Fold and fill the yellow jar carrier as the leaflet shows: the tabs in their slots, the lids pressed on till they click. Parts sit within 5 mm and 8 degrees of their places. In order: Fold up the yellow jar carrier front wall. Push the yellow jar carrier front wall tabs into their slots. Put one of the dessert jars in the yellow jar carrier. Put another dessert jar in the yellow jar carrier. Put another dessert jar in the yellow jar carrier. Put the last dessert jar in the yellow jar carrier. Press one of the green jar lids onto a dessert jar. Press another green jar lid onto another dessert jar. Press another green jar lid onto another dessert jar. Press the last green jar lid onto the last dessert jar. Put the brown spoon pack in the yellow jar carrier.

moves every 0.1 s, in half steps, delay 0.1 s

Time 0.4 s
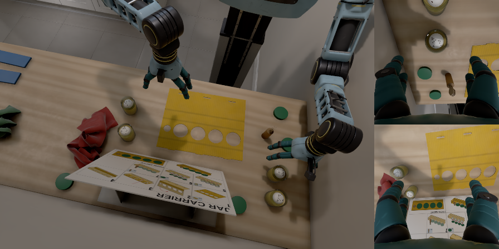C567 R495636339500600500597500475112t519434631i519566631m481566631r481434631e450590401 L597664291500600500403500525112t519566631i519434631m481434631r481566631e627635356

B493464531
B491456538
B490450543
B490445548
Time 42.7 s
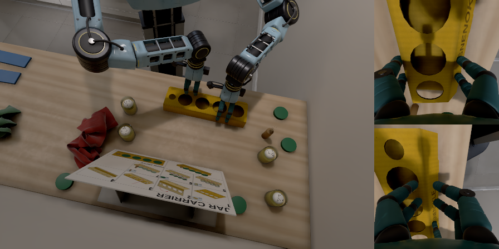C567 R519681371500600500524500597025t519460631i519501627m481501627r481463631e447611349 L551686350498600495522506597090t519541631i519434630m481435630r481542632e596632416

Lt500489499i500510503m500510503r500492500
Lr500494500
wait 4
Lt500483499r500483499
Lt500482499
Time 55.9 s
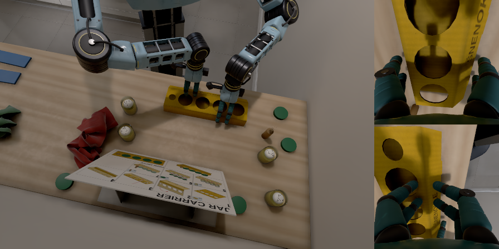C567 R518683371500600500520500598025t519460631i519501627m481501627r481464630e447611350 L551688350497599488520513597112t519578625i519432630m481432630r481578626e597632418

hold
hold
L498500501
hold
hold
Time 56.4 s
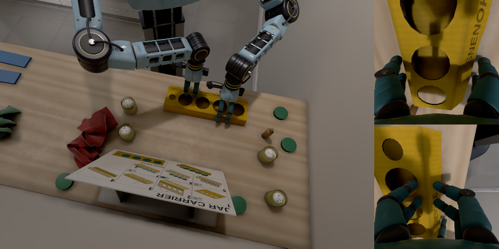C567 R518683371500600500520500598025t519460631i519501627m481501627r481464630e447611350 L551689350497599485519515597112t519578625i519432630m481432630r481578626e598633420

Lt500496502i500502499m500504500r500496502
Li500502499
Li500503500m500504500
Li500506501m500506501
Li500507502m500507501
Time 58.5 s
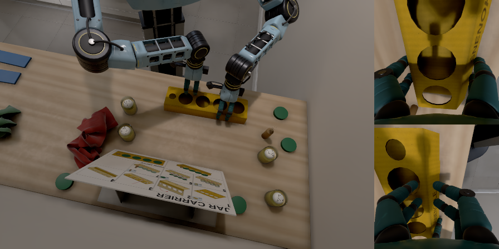C567 R518682372500600500518500598025t519460631i519501627m481501627r481463631e447611350 L551689350497599486519515597108t518572629i519448631m481449631r481573629e598633420

hold
hold
hold
Lt501501499i500495500m500493500r500498500
Lt501500499i500494500r500499500
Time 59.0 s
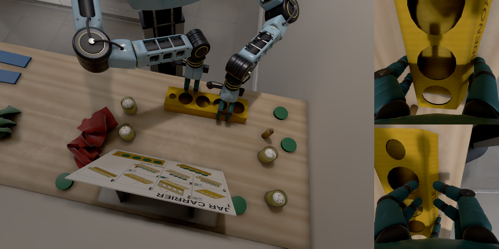C567 R518681372500600500517500598025t519460631i519501627m481501627r481463631e447611350 L551689350497599486519515597108t518572629i519448631m481449631r481573629e598633420

Li500494500m500493500
Lt501500500i500498500m500498500
Lt500501499i500501500m500502500
Li500503500r500498500
Lt500500499
Lr500498500
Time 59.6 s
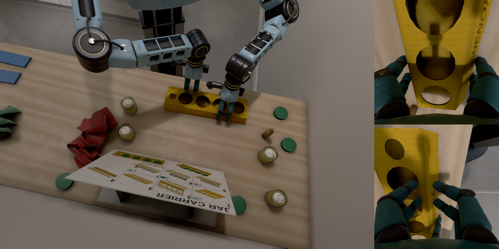C567 R518681372500600500517500598025t519460631i519501627m481501627r481463631e447611350 L551689350497599486519515597112t519574627i519444631m481444631r481573628e598633420

Lm500501500
hold
Lr500498500
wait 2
Lt501500500i500512501m500512501
Lr500498500
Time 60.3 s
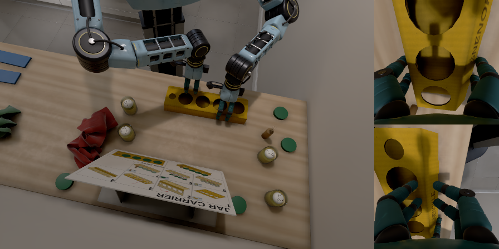C567 R518681372500600500517500598025t519460631i519501627m481501627r481463631e447611350 L551689350497599486519515597112t519574627i519445631m481446631r481573626e598633420

Lt501500499i500516501m500513501
Li500519500m500515500
Lt500499500i500520500m500517500
Li500519499m500517499
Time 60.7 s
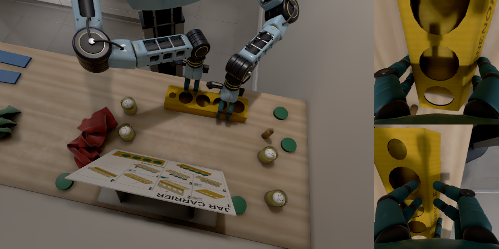C567 R518681372500600500517500598025t519460631i519501627m481501627r481463631e447611350 L551689350497599486519515597106t520576625i519454632m481455632r481576624e598633420

Li500518499m500515499
Li500516498m500513498
hold
hold
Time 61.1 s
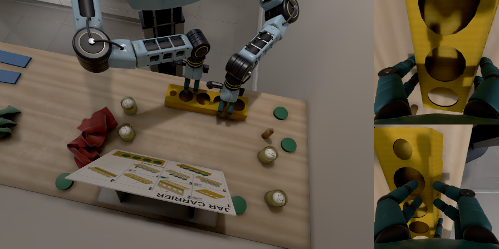C567 R518681372500600500517500598025t519460631i519501627m481501627r481463631e447611349 L551689350497599486519515597100t520579623i519463632m481463632r481579623e598633420

hold
L499498502502500499500
L499496502506500498500
L498496501506500498500
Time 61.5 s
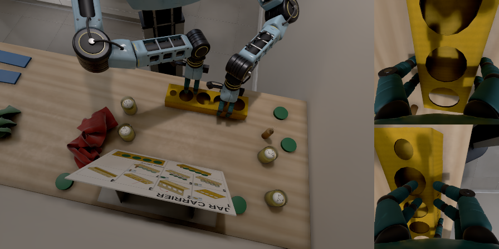C567 R518681372500600500517500598025t519460631i519501627m481501627r481463631e447611350 L551689350497599486519514597098t520579623i519464631m481465631r481579622e598633420

L498496501506500498500
hold
hold
hold
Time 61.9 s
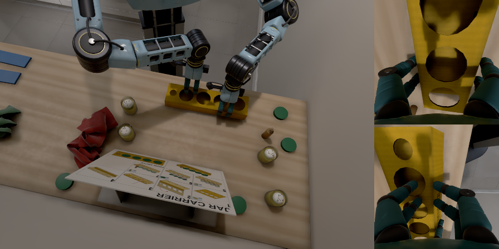C567 R518681372500600500517500598025t519460631i519501627m481501627r481463631e447611350 L551689350497599490519511598098t520579623i519464631m481465631r481579622e597633418

Lt499478509i500494500m500493500r500494506
Lt498465511i500490500m500489500
Lt498465510i500488499m500486499
Lt498465505i500498498m500495499
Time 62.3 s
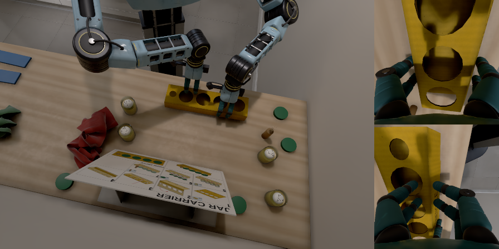C567 R518681372500600500517500598025t519460631i519501627m481501627r481463631e447611350 L551689350497599490519510598098t519569628i519455631m481455631r481576626e597633418

Lt499466502i500510499m500509500
Li500514501r500499500
Lt501480501
hold
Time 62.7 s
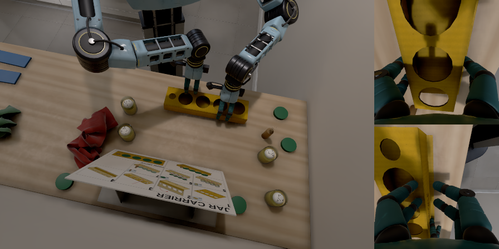C567 R518681372500600500517500598025t519460631i519501627m481501627r481463631e447611350 L551689350498599490519510598088t518548633i519444628m481444629r481573628e597633418

hold
hold
hold
R498500501
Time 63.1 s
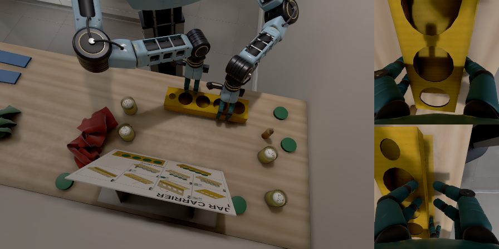C567 R518681372500600500517500598025t519460631i519501627m481501627r481464631e447611349 L551689350498599490520511598085t519547633i519445629m481446629r481573628e597633418

R498500499 L498500499
R498502499
R498504499 L498502499
R498506501 L498504499
R498508501
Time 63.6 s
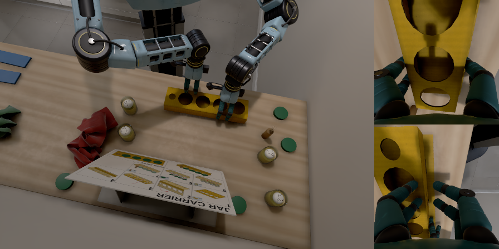C567 R518681372500600500517500598025t519460631i519501627m481501627r481464631e447611349 L551689350498599490520510598085t519547633i519446629m481447629r481573628e597633418

R498508501 L498502501
R498508501
hold
hold
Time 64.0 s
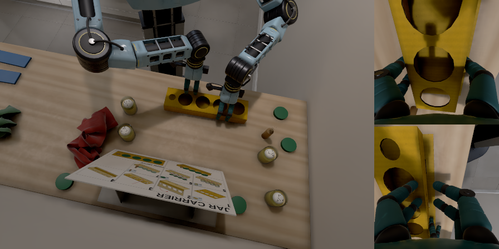C567 R518682372500600499517501598025t519460631i519501627m481501627r481464630e447611350 L551689350498599490520510598085t519547633i519446629m481447629r481573628e596633417

Lt500508501i500499500m500499500
Lt500504502i500499500m500499500
Lt500501503i500501500m500501500
L499500502t500507500i500501500m500501500
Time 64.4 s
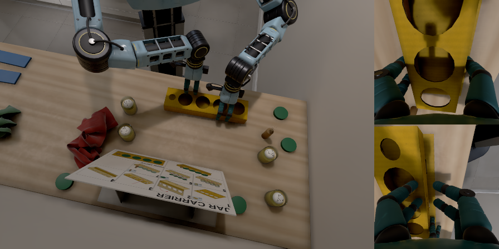C567 R518682372500600499517501598025t519460631i519501627m481501627r481464630e447611350 L551690349497599490519510598090t519551635i519445629m481446629r481573628e596633417

Lt500508499
hold
Lt500502499
hold
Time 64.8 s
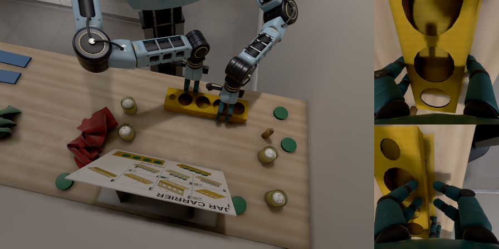C567 R518682372500600499517501598025t519460631i519501627m481501627r481464630e447611350 L551690349497599490519511598097t519558634i519445629m481446629r481573628e597633418

hold
R499502502
R499496502
R499490502
R498486501
hold
R497494503
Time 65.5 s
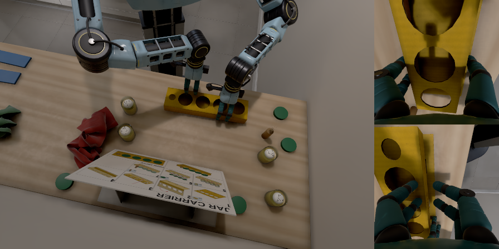C567 R518681372500600500517500598025t519460631i519501627m481501627r481463631e447611349 L551690349497599490519511598097t519558634i519445629m481447629r481573628e597633418

R497498503
hold
hold
R493490498t500504500i500535504m500535504 Lt500508497i500488502m500487502r500493503
R487480491
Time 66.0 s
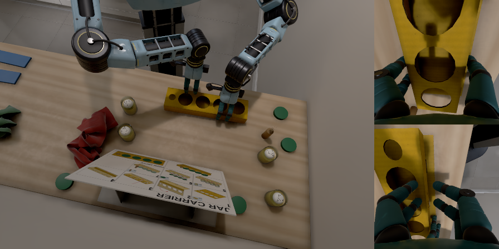C567 R518680372500600500517500598026t519460631i519502627m481502627r481463631e446610349 L551690349497599490519511598097t519559634i519445629m481446629r481572628e597633418

R479466485
R474458480t500501500m500513500 L496496501r500498501
R470452475500498500500 L498480501
R469450475 L498456501
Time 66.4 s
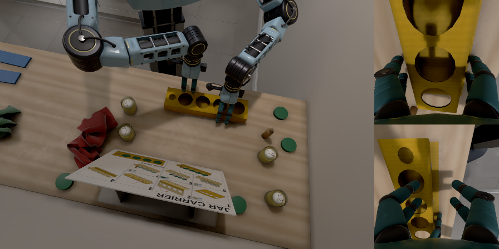C567 R515674369500600500517500598055t519464631i519535631m481535631r481463631e443608348 L551689349497599490519511598112t519566631i519434631m481434631r481566631e597633418

R473456478 L499424502506498498500
R479464485 L499404502512496497500
R487480491 L498400501517496495500
R493490496 L498412501517496495500
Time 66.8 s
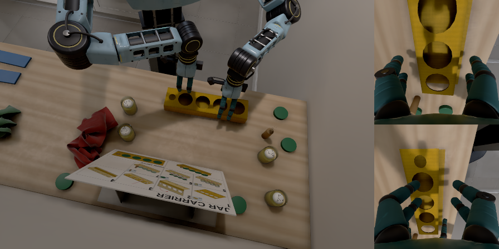C567 R511667365500600500517500599056t519464631i519536631m481536631r481463631e437604347 L551677350498600493518507598112t519566631i519434631m481434631r481566631e597630415

L498442501514498496500
L498470501
hold
L499496502
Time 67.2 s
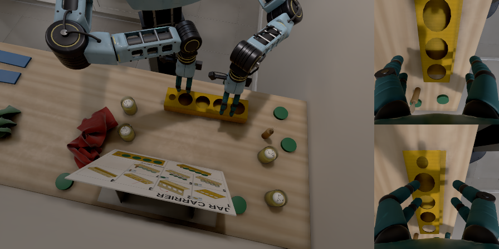C567 R510667365500600500517500599056t519464631i519536631m481536631r481463631e436603347 L551668349500600500517500599112t519566631i519434631m481434631r481566631e596627410

hold
hold
R499490502 L508486500500498500500t500488500i500512500m500512500r500488500
R499482502 L520476499500494500500
R499482502 L550476495500488500500t500490500i500512500m500511500r500489500e522478511
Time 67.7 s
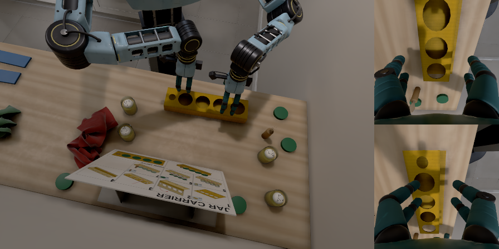C567 R510666365500600500517500599056t519464631i519536631m481536631r481463631e437603347 L552667349500600500516500599103t519559632i519439631m481440632r481560631e596627410

L578486491500482500500t500490499i500511499m500510499r500489499
L607494488500476500500t500490500i500512500m500511500r500489500
L622498484500470500500t500489500i500512500m500511500r500488500
L630498484500468500500t500489500i500512500m500511500r500488500
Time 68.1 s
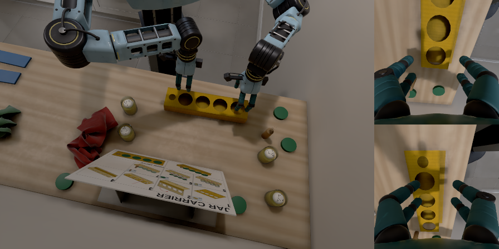C567 R510664365500600500517500599056t519464631i519536631m481536631r481463631e436602347 L565664347500600500505500600076t519546631i519453631m481453631r481547631e600623413

L634498483499468498500t500498500i500504500m500503500r500496500
L634498483499468498500t500493499i500512499m500512499r500488499
L634498483499468498500t500499500i500502500m500502500r500498500
L634498483499468498500t500492499i500511499m500511499r500489499
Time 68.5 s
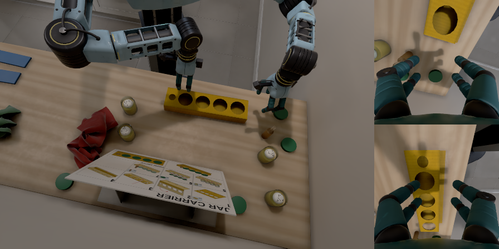C567 R510664365500600500517500599056t519464631i519536631m481536631r481463631e436602347 L588664344499600501486499599057t519538631i519464631m481463631r481536631e605620418

L632498483499470498500t500499500i500498500m500499500r500501500
L632498483498470499500m500499500
L626498485498470499500t500502500
L610498487499474496500
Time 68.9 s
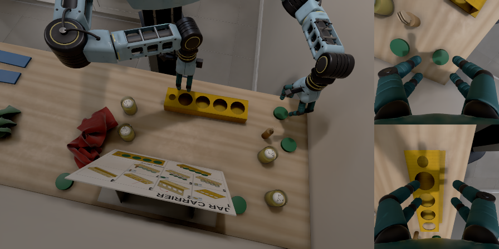C567 R510664365500600500517500599056t519464631i519536631m481536631r481463631e436602347 L611664341499600500469499595054t519535631i519465631m481464631r481535631e606617417

L588498489499478496500t500501500
L554498494
hold
L504496501499498498500
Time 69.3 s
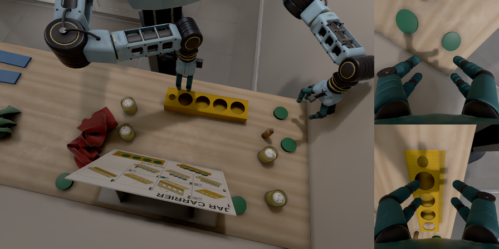C567 R510664365500600500517500599056t519464631i519536631m481536631r481463631e436602347 L626665339499600500458499591057t519536631i519464631m481464631r481536631e605614413

hold
L496498501
hold
hold
B501502497
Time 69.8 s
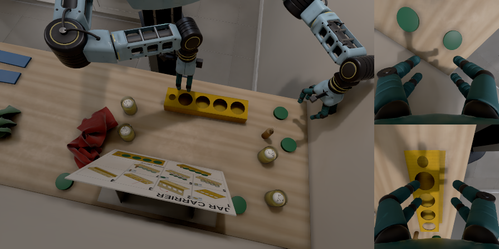C567 R510664365500600500517500599056t519464631i519536631m481536631r481463631e436602347 L626664339500600500457500590057t519536631i519464631m481464631r481536631e605614413

B502507488
B505515474
B508524461
B511531449
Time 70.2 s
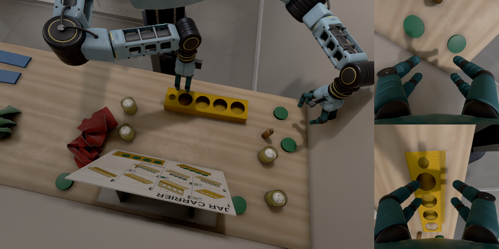C567 R510664364500600500522500598056t519464631i519536631m481536631r481463631e436602349 L624664331500600500462500593057t519536631i519464631m481464631r481536631e607614408

B513536440
B515540432
B517543427
B518544425
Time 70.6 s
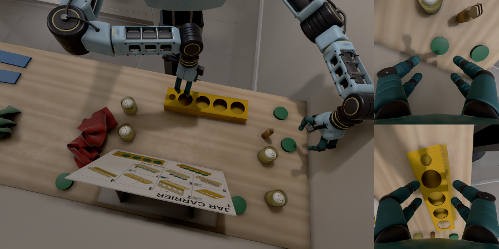C567 R512664359500600500540500592056t519464631i519536631m481536631r481463631e435602357 L618664306500600500480500598057t519536631i519464631m481464631r481536631e614614386

B517543426
B516542428
B515539434
B513534442
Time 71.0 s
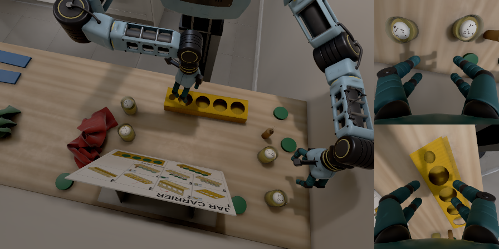C567 R511664353500600500559500581056t519464631i519536631m481536631r481463631e437602368 L603665278500600501502499600057t519536631i519464631m481464631r481536631e617614357

B510528452
B508522464
B505514477
hold
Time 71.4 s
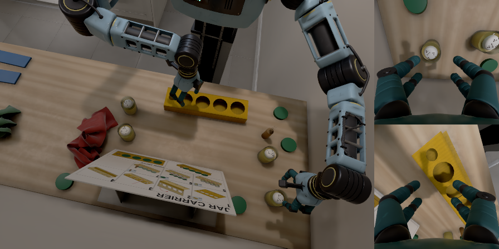C567 R511664349500600500569500572056t519464631i519536631m481536631r481463631e439602375 L592665263500600501515499599057t519536631i519464631m481464631r481536631e616614337

hold
hold
hold
hold
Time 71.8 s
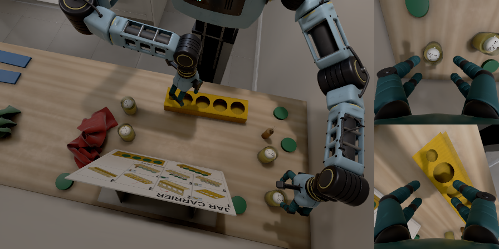C567 R510664350500600500569500572056t519464631i519536631m481536631r481463631e439602376 L591664263500600500516500599057t519536631i519464631m481464631r481536631e616614335

hold
hold
hold
hold
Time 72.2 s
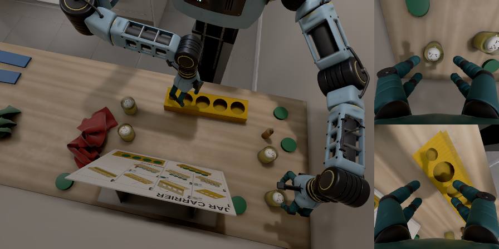C567 R511664349500600500569500572056t519464631i519536631m481536631r481463631e439602376 L591665262500600500516500599057t519536631i519464631m481464631r481536631e616614335

L496518499
L494540491
L493566489
L494578491498502499500
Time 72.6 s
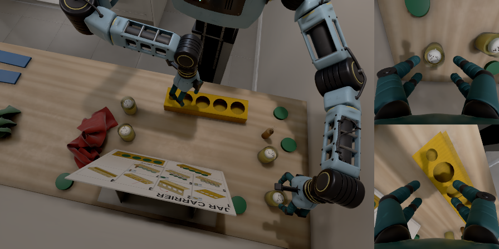C567 R510664349500600500569500572056t519464631i519536631m481536631r481463631e439602376 L590669261500600501516499599057t519536631i519463631m481464631r481536631e614614334

L495574497
L496558501
L499536504
hold
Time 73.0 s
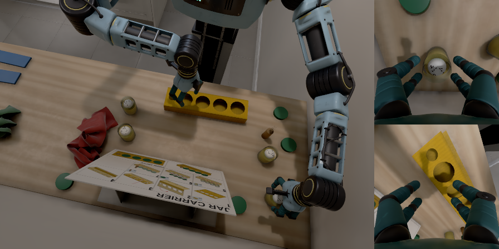C567 R510664349500600500569500572056t519464631i519536631m481536631r481463631e439602376 L590681260500600500517500599057t519537631i519463631m481464631r481536631e610618334

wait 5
L499496504
hold
hold
hold
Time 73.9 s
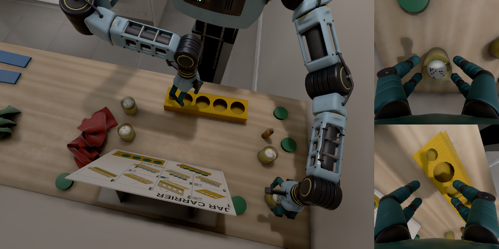C567 R510664349500600500569500572056t519464631i519536631m481536631r481463631e439602376 L590682260500600500517500599057t519537631i519463631m481464631r481536631e610618334

Lt500494500i500506500m500506500r500494500
Lt500488500i500512500m500512500r500488500
Lt500488500i500512500m500512500r500488500
Lt500490500i500511500m500511500r500489500
Lt500494498i500510497m500511497r500490497
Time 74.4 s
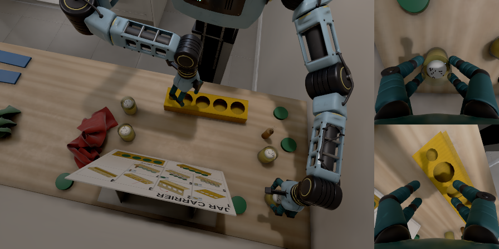C567 R510664349500600500569500572056t519464631i519536631m481536631r481463631e439602376 L590682260500600500517500599041t519528631i519471631m481471631r481529631e610618334

Lt500486495i500523492m500523492r500478492
R497500503 L499494502t500480492i500532487m500533486r500469487
R476500504500498500500 L499476502m500531487
R452498507500494500500 L497452505
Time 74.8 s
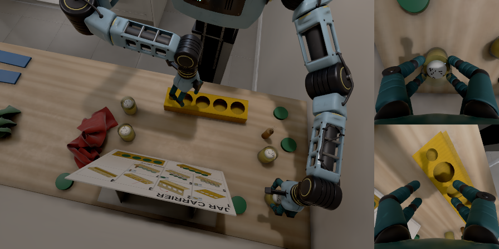C567 R510664349500600500569500572056t519464631i519536631m481536631r481463631e439602376 L590682260500600500517500599038t519526630i519473631m481473631r481527631e610618334

R418498510500490500500 L497420505
R392498513500486500500 L496394507
R371500514500484500500 L490384517
R363500516500482500500 L480388532500502500500
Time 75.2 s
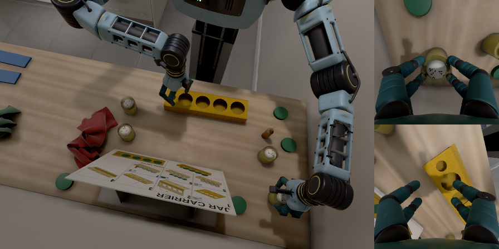C567 R499664350500600500566500575056t519464631i519536631m481536631r481463631e430601383 L590671260500600499517501599037t519526630i519473631m481473631r481526631e612616334

R359500515500482500500 L466412557502508499500
R359498515501482502500 L451438579502514499500e538496517
R361498515499484502500 L438466600502520499500
R365498514499484502500 L430486610502520501500
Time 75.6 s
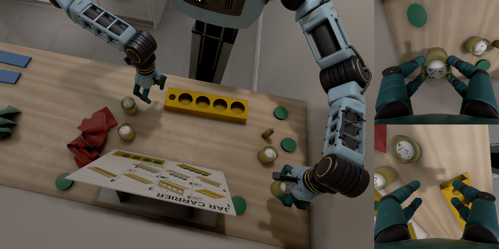C567 R476664352501600500558499582056t519464631i519536631m481536631r481463631e417599400 L585655267501600499521501598037t519526630i519473631m481473631r481526631e618613336

R381500513501486502500 L427496615502520501500
R404500511501488502500 L426498617502520501500
R440500508 L426498617502522501500e514508513
L426500617502522501500e508500506
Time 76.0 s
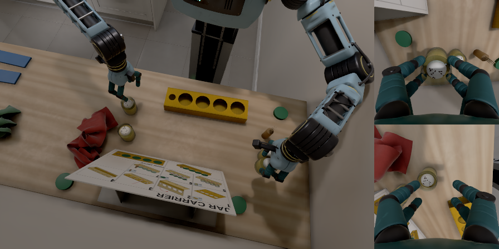C567 R455664354501600500550500586056t519464631i519536631m481536631r481463631e411597415 L573654286501600498532501595037t519526630i519473631m481473631r481526631e624616341

L430500616504520501500e502498501
L433500611504520501500e497494495
L439500597504518501500e489496490
L451500579502514501500
